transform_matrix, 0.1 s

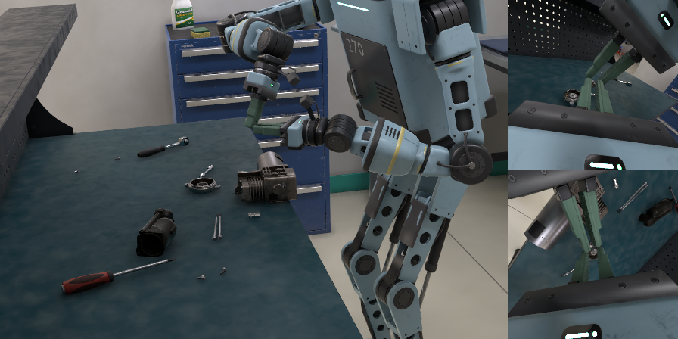R 431 24 173, 42 18 -89, 59 69 42, 16. L 416 45 162, 76 -66 -1, -66 -76 0, 9. Base. Camera 976 1715 697, -29 -89 -34, -94 32 -5
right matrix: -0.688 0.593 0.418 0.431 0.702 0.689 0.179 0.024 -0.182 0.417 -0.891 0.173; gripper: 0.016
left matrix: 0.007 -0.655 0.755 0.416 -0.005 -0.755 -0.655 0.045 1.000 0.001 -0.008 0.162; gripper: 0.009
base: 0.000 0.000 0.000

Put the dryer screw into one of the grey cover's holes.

right matrix: -0.685 0.596 0.419 0.425 0.706 0.686 0.178 0.021 -0.182 0.417 -0.890 0.187
left matrix: 0.007 -0.655 0.755 0.416 -0.004 -0.755 -0.655 0.045 1.000 0.001 -0.008 0.162; gripper: 0.000
